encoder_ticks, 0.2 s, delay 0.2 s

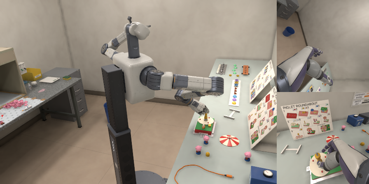R joints 80 30 -124 121 -152 104 19, 484 -174 134, 63 14 -76, 18 -98 -3, 22, tips 15 21 124, 15 73 125, 6 43 74, -10 40 66, -21 39 60. L joints 95 92 -39 144 -128 109 -9, 376 445 662, 99 10 3, 8 -93 36, 96, tips 15 12 123, 21 -106 124, 4 -106 125, -13 -107 122, -28 -104 102. Torso joints 793. Base. Camera -532 -1302 990, 37 83 -42, 89 -44 -8
2960,2387,641,3424,321,3230,2265,22,15,21,124,15,73,125,6,43,74,-10,40,66,-21,39,60,3129,3098,1604,3685,593,3289,1941,96,15,12,123,21,-106,124,4,-106,125,-13,-107,122,-28,-104,102,793,0,0,2048

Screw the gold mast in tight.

2988,2392,634,3465,344,3250,2280,22,15,22,124,15,73,125,6,43,74,-10,40,66,-21,39,59,3129,3098,1605,3684,593,3290,1941,96,15,12,123,21,-106,124,4,-106,125,-13,-107,122,-28,-104,102,792,0,0,2048
